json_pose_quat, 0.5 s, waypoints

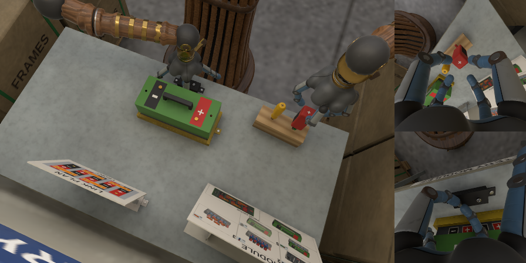R 442 42 846, 4 -6 -100, 87 50 0, 8, tips 0 -14 162, 141 0 162, 0 14 163, -140 0 163. L 488 506 1091, 0 0 -100, 8 100 0, 57, tips 0 38 178, 38 0 178, 0 -38 178, -38 0 178. Base. Camera 941 303 1897, -29 -12 -95, -38 92 0
{"right": {"position": [0.442, 0.042, 0.846], "rotation": [0.031, 0.501, 0.865, -0.018], "gripper": 0.008, "thumb": [0.000, -0.014, 0.162], "index": [0.141, 0.000, 0.162], "middle": [0.000, 0.014, 0.163], "ring": [-0.140, 0.000, 0.163]}, "left": {"position": [0.488, 0.506, 1.091], "rotation": [0.000, -0.038, -0.999, 0.000], "gripper": 0.057, "thumb": [0.000, 0.038, 0.178], "index": [0.038, 0.000, 0.178], "middle": [0.000, -0.038, 0.178], "ring": [-0.038, 0.000, 0.178]}, "base": [0.000, 0.000, 0.000]}

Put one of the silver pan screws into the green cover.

{"right": {"position": [0.442, 0.044, 0.924], "gripper": 0.007, "thumb": [0.000, -0.015, 0.162], "index": [0.142, 0.000, 0.161], "middle": [0.000, 0.012, 0.163], "ring": [-0.142, 0.000, 0.161]}, "left": {"index": [0.039, 0.000, 0.178]}}
